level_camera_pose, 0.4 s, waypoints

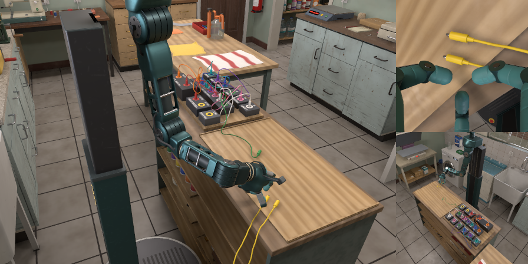R 228 777 809, 38 89 25, -74 45 -50, 28, tips 0 -22 136, 19 11 136, -19 11 137. Base. Camera 1717, 1 54 84, 100 -1 0
R557694452538589525426545450028t500500500i500500500m500500500 B500500500

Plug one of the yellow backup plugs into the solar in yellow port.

R563703456539589524425545452028i499500500
